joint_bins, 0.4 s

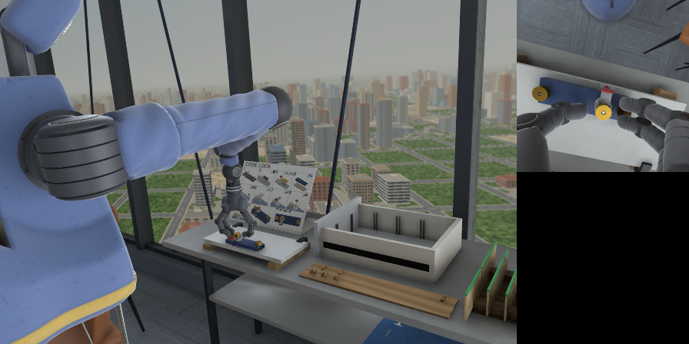R joints 94 -7 -115 74 -66 11 64, 761 245 75, -1 0 -100, -32 95 1, 45, tips 0 -34 158, 15 34 160, -15 34 160. Torso joints 744. Base. Camera -163 -959 684, 64 73 -23, 74 -67 -8

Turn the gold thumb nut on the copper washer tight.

128 128 128 128 128 128 128 60 128 133 128 128 125 128 128 124 128 128 128 128 128
